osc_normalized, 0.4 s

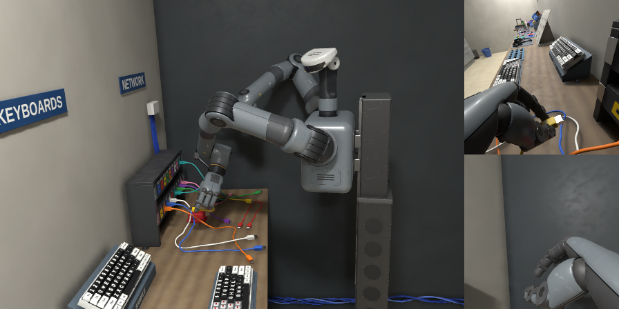R 563 -198 439, 94 -15 -31, 10 -75 65, 9, tips 26 28 124, 25 65 125, 6 44 75, -13 40 67. L 493 182 120, 41 17 -90, 39 -92 0, 0, tips 25 -40 124, 25 -64 126, 6 -43 75, -13 -40 67. Base. Camera -73 1486 674, 30 -92 -25, -95 -30 -5

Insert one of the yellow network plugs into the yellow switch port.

[0.000, 0.000, 0.000, 0.000, 0.000, 0.000, 0.81, 0.000, 0.000, 0.000, 0.000, 0.000, 0.000, 0.000, 0.000, 0.000, 0.000, 0.000, 0.000, 0.431, 0.137, -0.064, 0.004, -0.009, -0.262, 1.00, 0.000, 0.000, 0.000, 0.000, 0.000, 0.000, 0.000, 0.000, 0.000, 0.000, 0.000, 0.000, 0.000, 0.000, 0.000]
